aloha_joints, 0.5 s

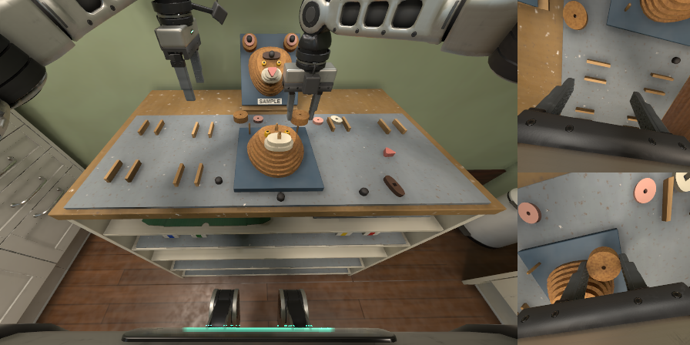R joints 108 19 -109 67 111 -85 43, 544 -114 89, 0 0 -100, 2 -100 0, 48. L joints 99 21 -79 58 90 -107 -52, 560 160 160, 0 0 -100, -100 0 0, 90. Torso joints 342. Base. Head 0 50. Camera 117 0 351, 64 0 -77, 0 -100 0
[1.731, 0.375, -1.374, 1.017, 1.568, -1.866, -0.914, 0.81, 1.879, 0.329, -1.905, 1.168, 1.932, -1.485, 0.751, 0.44, 0.342, 0.000, 0.000, 0.000, 0.001, 0.872]

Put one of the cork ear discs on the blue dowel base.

[1.731, 0.375, -1.374, 1.017, 1.568, -1.866, -0.915, 0.81, 1.873, 0.331, -1.905, 1.168, 1.928, -1.479, 0.750, 0.35, 0.342, 0.000, 0.000, 0.000, 0.001, 0.872]
